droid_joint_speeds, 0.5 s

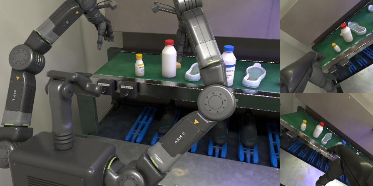R joints 163 42 -96 69 -73 108 -148, 416 -290 535, 0 6 -100, 100 -2 0, 96, tips 15 -12 123, 21 106 124, 4 106 125, -13 107 122, -28 104 102. L joints 155 7 -95 45 -74 101 -141, 500 52 531, 0 0 -100, -100 0 0, 96, tips 15 12 123, 21 -106 124, 4 -106 125, -13 -107 122, -28 -104 102. Torso joints 189. Camera -506 -449 854, 84 30 -45, 32 -95 -4

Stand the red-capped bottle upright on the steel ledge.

[-0.35, 0.03, 0.08, -0.10, 0.05, -0.49, 0.42, 0.00, 0.000, 0.000, 0.000, 0.000, 0.000, 0.000, 0.000, 0.000, 0.000, 0.000, 0.000, 0.000, 0.000, 0.000, 0.000, 0.00, 0.00, 0.00, 0.00, 0.00, 0.00, 0.00, 0.00, 0.000, 0.000, 0.000, 0.000, 0.000, 0.000, 0.000, 0.000, 0.000, 0.000, 0.000, 0.000, 0.000, 0.000, 0.000, 0.000]
